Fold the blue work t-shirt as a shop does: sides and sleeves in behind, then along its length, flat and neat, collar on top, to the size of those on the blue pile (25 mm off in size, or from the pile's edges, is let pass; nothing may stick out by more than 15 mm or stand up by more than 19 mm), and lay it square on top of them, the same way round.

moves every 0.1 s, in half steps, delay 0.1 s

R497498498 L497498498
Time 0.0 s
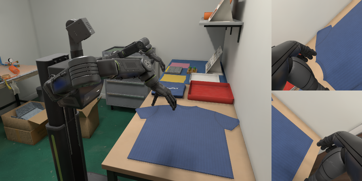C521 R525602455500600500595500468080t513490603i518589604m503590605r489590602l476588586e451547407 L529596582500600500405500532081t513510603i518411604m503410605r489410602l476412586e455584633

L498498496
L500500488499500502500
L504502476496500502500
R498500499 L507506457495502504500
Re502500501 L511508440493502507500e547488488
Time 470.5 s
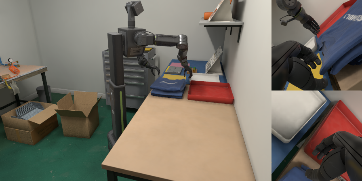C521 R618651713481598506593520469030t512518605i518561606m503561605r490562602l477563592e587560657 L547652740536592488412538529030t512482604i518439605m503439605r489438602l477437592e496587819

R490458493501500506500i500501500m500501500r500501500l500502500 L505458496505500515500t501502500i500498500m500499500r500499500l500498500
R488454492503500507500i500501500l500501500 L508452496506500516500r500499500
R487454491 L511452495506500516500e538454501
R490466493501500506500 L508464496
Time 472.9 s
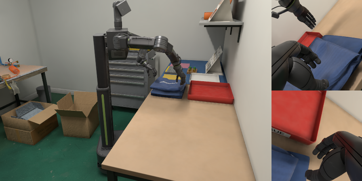C521 R585640640480597515576525439033t512517605i518562606m503562605r489563602l477565592e537554594 L531642689519597484424525560034t513484604i518437605m503438605r489437602l477435592e516578780

hold
hold
hold
hold
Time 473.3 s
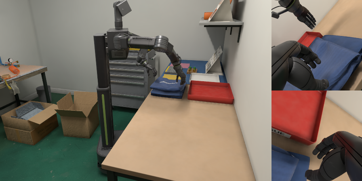C521 R585640640480597515576525440033t512517605i518562606m503562605r489563602l477565592e537554593 L531642689520597484424525560034t513484604i518437605m503438605r489437602l477435592e516578780

hold
hold
hold
R496498499501494496500 L498500496503504499500
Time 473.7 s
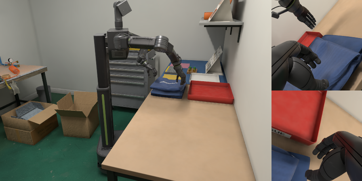C521 R585640640480597515576525439033t512517605i518562606m503562605r489563602l477565592e537554593 L531642690519597484424525560034t513484604i518437605m503438605r489437602l477435592e516578780

R496500499503486492500t501499500i500501500m500501500r500501500l500501500 L498500492506508502500m500499500
R496502499504480491500 L499500487511512502500
R496502499503476488500 L498502484512516503500r500499500
R493502500504474486500 L499502483512518503500
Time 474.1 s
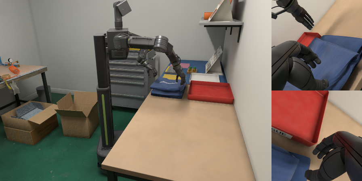C521 R585640640482597515580523444034t513516605i518563606m503563605r489563602l477565592e536554592 L531642689518597486426523563034t513484604i518437605m503437605r489437602l477435592e518577779

R493502500505472484500t500499500 L499502483514518504500t500501500l500499500
R492502502505470484500 L499502480514520504500
R491502499505468484500m500501500r500501500 L499502480516520505500i500499500
R491502499505466482500 L500502478518522505500
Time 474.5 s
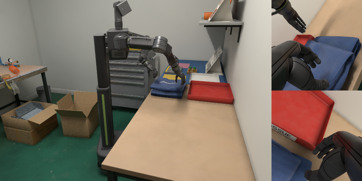C521 R584641640488598515589517458035t513515605i518563606m503563605r489564602l477565592e534554588 L531642686515599492433516572035t513484604i518437605m503437605r489436602l477434592e522574775

R492504497506464480500i500501500l500501500 L500502478518522505500t500501500m500499500r500499500
R493504500506462480500 L499502476518524505500e541458448
R493504500507462478500t500499500 L499502476518524505500l500499500
R493504500507460478500 L499504476520526506500
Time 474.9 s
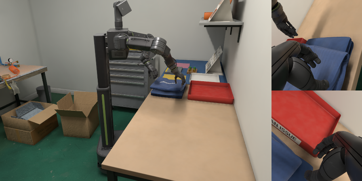C521 R584642640495599516597508477036t513515605i518564606m503564605r489564602l477566592e531556582 L531643683512599500442507581036t513485604i518436605m503436605r489436602l477434592e528569768

R491504499507460478500m500501500r500501500l500501500 L499504476520526506500t500501500i500499500r500499500
R490504501507458478500 L498504474520526506500
R491504499507458478500t500499500i500501500 L498502474520526506500m500499500l500499500
R491504499508456477500 L498504474520528506500
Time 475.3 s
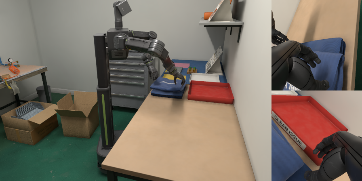C521 R583643640503598520600497500037t513514605i518564606m503565606r489565602l477567592e527558576 L531644679509599510454496589038t513486604i518436605m503436605r489435602l477433592e535561758

R491504499508456477500t500499500r500501500l500501500 L499502473520528506500t500501500i500499500
R491504499508456477500 L499504473522528507500
R491504499508458477500t500499500i500501500m500501500 L499504473522526507500m500499500r500499500e516466429
R491506499507458478500 L499504473521526504500e511480443
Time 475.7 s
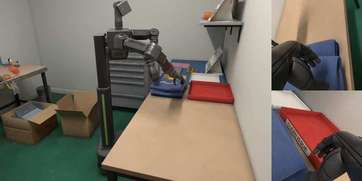C521 R582643640510596526596483524039t513514605i518565606m503565606r489566602l477568592e521563571 L531645675508598520469483594039t513487604i518435605m503435605r489435602l477433592e539554746

R490506501507458478500 L498504474520528506500t500501500l500499500e507496449
R492504502507458478500 L498504474520528506500e506498451
R492504502508458477500t500499500i500501500r500501500l500501500 L498504477520528506500i499499500r500499500e505500453
R493504500505458477500 L497504476520526506500e504506454
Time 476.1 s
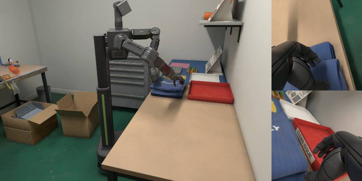C521 R581644640515593533584471545040t513513605i518566606m503566606r489566602l477568592e516569567 L531646670508595530485471594040t512487604i518435605m503434605r489434602l477432592e540552737

R492506497505460477500m500501500e476542496 L497504476518526505500t500501500i500499500m500499500l500499500e502516461
R494504498506462480500e465562499 L497504476518524505500e500524467
R496502499507462478500t500499500r500501500e473550501 L497504479518524505500i500499500e500532471
R495504497507462478500e468566508 L499504480518524505500e499536473
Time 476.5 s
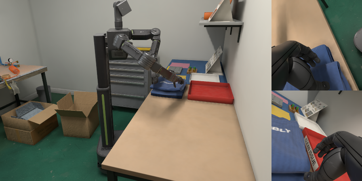C521 R580645640518590539568460561041t512512605i518566606m503567606r489567602l477569592e510577565 L531646666511591539500460592042t512488604i518434605m503433605r489433602l477431592e541554730

R493506496506464480500i500501500l500501500 L496504481516522505500r500499500e497538472
R492506497507468483500 L498504482516522505500e497536476
R494504501505470484500 L497504483514520504500e496532473
R494504501505472484500 L498504484514518504500e495526471
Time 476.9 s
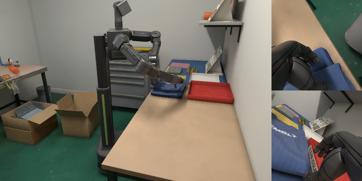C521 R580646640519586547549450572043t512512605i518567606m503567606r489568602l476569592e506586567 L531647663513587547513452587042t512488604i517433605m503433605r489432602l477431592e540559726

R496502502504472486500m500501500 L497502486512516503500t500501500m500499500l500499500e495524475
R496502502504476486500 L497502486512516503500e494524472
R497502501503478488500 L496502488511514502500e494524480
R496500502
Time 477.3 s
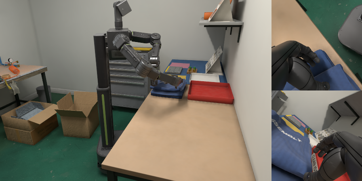C521 R579646640518583552533445577043t512512605i518567606m503567606r489568602l476569592e507589569 L531648661516584552522446581043t512489604i517433605m503433605r489432602l477430592e539563721

hold
hold
hold
hold
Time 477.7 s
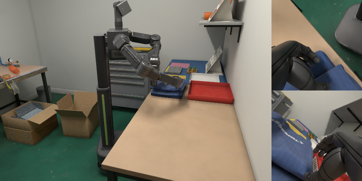C521 R579647640518582554526443578043t512512605i518567606m503568606r489568602l476569592e507590570 L531648660518582554526443578044t512489604i517433605m503432605r489432602l477430592e539565719

hold
hold
hold
R498498503 L499500504
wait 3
L497498501
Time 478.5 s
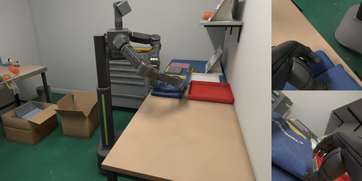C521 R579646640518582554526443578043t512512605i518567606m503568606r489568602l476569592e508590570 L532648660518582554526443578044t512489604i517433605m503432605r489432602l477430592e539565720

R499500502
R498506506 L498504503
R499512509503500499500 L500510507503500499500e497522505
R500520514504500498500 L501518513506500499500e495530504
R501526517507500497500 L500522514507500497500e493534503
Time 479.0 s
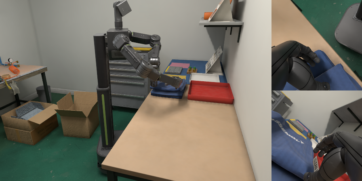C521 R579648641518582555526443578043t512512605i518567606m503568606r489568602l476569592e508591571 L532649660518582554526443578044t512489604i517433605m503432605r489432602l477430592e539566720

R500530519507500497500 L502526516508502496500e493532503
R498532521508500496500 L500528514508502496500e492534502
R500532519508500496500 L500528514507500497500e492534502
R501532520507500497500 L500526514507500497500e492532502
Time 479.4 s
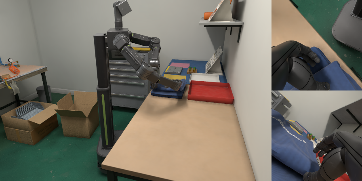C521 R580653643519579558525439575043t512512605i518567606m503568606r489568602l476569592e508596575 L532653663520579558525439575044t512489604i517433605m503432605r489432602l477430592e538572721

R500528519507500497500 L500524514507500497500e492530502
R499524516506500499500 L501520513507500497500e492528502
hold
R498506506
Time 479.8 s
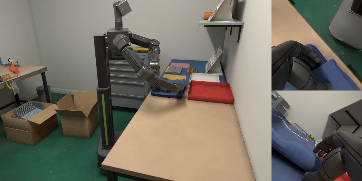C521 R580657646520577561524436573042t512512604i518567606m503568606r489568602l476569592e509600580 L533657665520577561524436573044t512489604i517433605m503432605r489432602l477430592e537577721

Rt500498500
Rt500497500 L499500502
Rt500496500
hold
Rt500495500
hold
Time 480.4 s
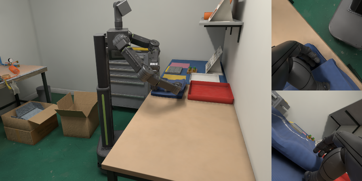C521 R580658647520576561524435572042t513513604i518567606m503568606r489568602l476569592e509601581 L533658665521576561524435572044t512489604i517433605m503432605r489432602l477430592e536578721

R498500503t500502500i500498500m500499500r500495500l500495500 L498500503t500497500i500501500m500501500r500502500l500502500
R500502507t500507499i500496499m500497499r500494500l500494500 L500502507t501492500i500504500m500502500e497512508
R501502510t501512499i500494499m500496499 L501502510t500496500m500504500r500504500l500504500e497514512
R501502510t501514498i500493499m500495499r500497500l500497500 L502502511t500496500m500502500
R501500510t501509499r500497500l500497500 L501502510t500499500i500502500m500502500l500501500
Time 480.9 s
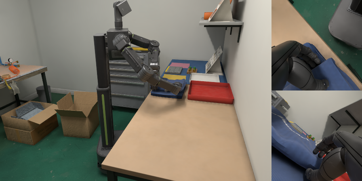C521 R581658647520576561524435572030t513521603i518563605m503565605r489562602l476564592e509601582 L533658666521576561524435572035t513484604i517436605m503435605r489435602l477433592e536579722

R499502509t500509498i499493499m500495499r500496500l500496500 L499502509r500503500l500503500
R500500507t500507498i499494499m500495499r500495500l500495500 L499502509t500494499i500504499m500502499r500506500l500507500
R500502507i500494500m500495500r500496500 L499502509t501489498i500507499m500504499r500506500
R500500507t500505499i500495500m500496500r500496500l501496500 L500502507t501489498l500505500
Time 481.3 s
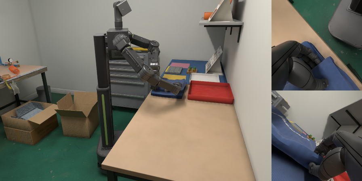C521 R581659648520576561524435572014t514531602i517556604m503559604r489557602l476559592e510602583 L533658667521576561524436573029t513480604i517440605m503437605r489440602l477438592e536580723

R500500507 L500502507t501488497i500507499m500504500r500503500l500503500
Rt500505499i500495499m500497500r500497500l500497500 L500502507t500491498i500506499m500504500r500503500l500503500
R498500506t500506499i500495499m500497500r500496500l500497500 L500502507t500493498m500504500r500504500l500503500
R500500507 L500502507t500494498i500505499m500504499r500504500l500503500
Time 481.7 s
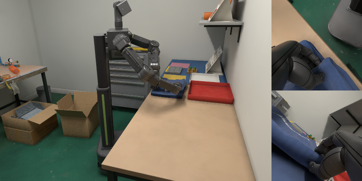C521 R581659649520576561524435573009t514532602i517553604m503555604r489554602l477555592e510602583 L534659668521576561524435572012t514469602i517446604m503442604r489444602l477443592e536580724

Ri500495499m500497500r500497500l500497500 Li500505499r500504500l500503500
R500498507t500507498i500494499r500497499 L498500506t500494499m500503500l500503500
Rm500497500l500498500 L498500506
R498498506i500494498r500497500l500498500 Li500505499r500502500l500502500
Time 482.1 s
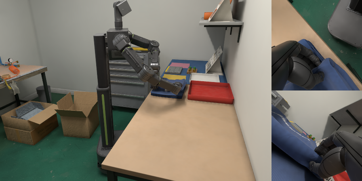C521 R581659650520576561524436573007t514533602i518553605m503553604r489551602l477552592e510602584 L534659668521576561524435572008t513468602i518448604m503446604r489448602l477447592e536580725

Rt500508497i500493498m501497499r500497500l500498500 L499500504t501493498i500506499m500502500r500503500l500502500
Lm500503500l500502500
Rm500497499 Lt502492498i499506499l500502500
Lt502492497m500503499r500502500l500502500
Lt502491497i499507498r500503500l500502500
